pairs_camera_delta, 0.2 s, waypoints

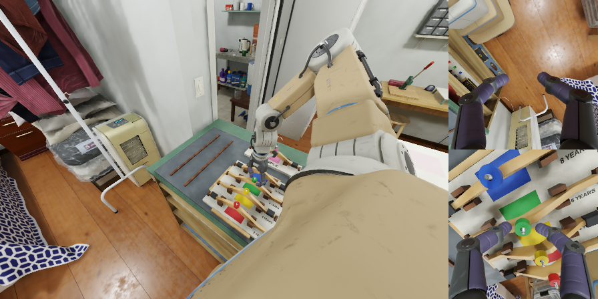R 135 131 665, -1 74 68, 41 62 -67, 34, tips 0 -25 146, 0 25 147. L -435 328 265, 0 74 68, -91 29 -31, 41, tips 0 29 146, 0 -29 146. Base. Head -48 43. Camera 649, 0 -73 -68

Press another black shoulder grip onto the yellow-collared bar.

R: position x=+0 y=-3 z=-2 thumb thumb_x=+0 thumb_y=-1 thumb_z=+1 index index_x=+0 index_y=-1 index_z=+0 | L: position x=+0 y=+0 z=+0 index index_x=+0 index_y=-1 index_z=+0
